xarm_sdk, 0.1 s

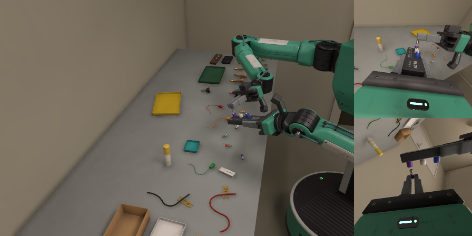R 626 -260 233, 99 16 -4, -13 91 39, 9. L 627 -165 211, 13 -92 -37, -99 -15 0, 43. Camera 1309 458 832, -43 -71 -55, -83 55 -7
right.set_servo_cartesian([625.6, -260.4, 233.1, 96.5, 66.8, 105.5])
right.set_gripper_position(68)
left.set_servo_cartesian([627.5, -165.0, 211.0, 179.5, -68.2, -81.2])
left.set_gripper_position(335)

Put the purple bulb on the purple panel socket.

right.set_servo_cartesian([624.4, -259.4, 227.9, 96.3, 66.3, 105.3])
right.set_gripper_position(0)
left.set_servo_cartesian([627.5, -165.2, 211.1, 179.5, -68.3, -81.2])
left.set_gripper_position(259)
